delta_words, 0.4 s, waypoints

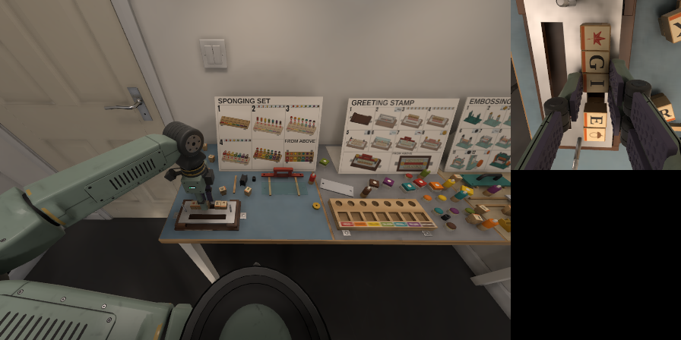R -168 480 321, 0 100 -4, 0 4 100, 23. Base. Head 0 46. Camera 539, 0 72 70, 100 0 0

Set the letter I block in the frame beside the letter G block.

R tipaway 0 open 10
